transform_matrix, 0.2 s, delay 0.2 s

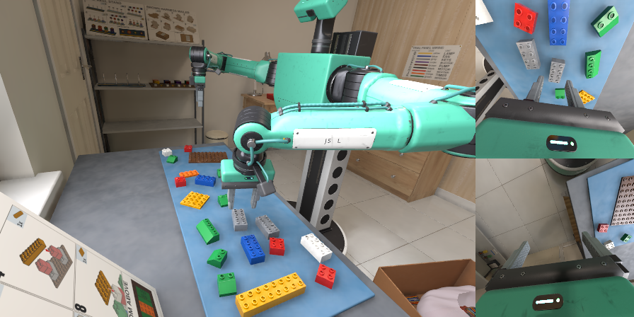R 464 -319 192, 0 -2 -100, 18 98 -2, 110. L 554 377 78, -8 -24 -97, 96 -28 -1, 45. Base. Camera 776 788 401, -40 -82 -40, -91 42 6
right matrix: -0.983 0.184 0.000 0.464 0.184 0.983 -0.015 -0.319 -0.003 -0.015 -1.000 0.192; gripper: 0.110
left matrix: 0.270 0.959 -0.082 0.554 0.928 -0.282 -0.245 0.377 -0.258 -0.010 -0.966 0.078; gripper: 0.045
base: 0.000 0.000 0.000

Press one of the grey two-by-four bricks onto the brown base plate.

right matrix: -0.983 0.184 0.000 0.464 0.184 0.983 -0.016 -0.319 -0.003 -0.015 -1.000 0.192
left matrix: 0.271 0.959 -0.079 0.554 0.926 -0.282 -0.252 0.369 -0.264 -0.005 -0.965 0.041
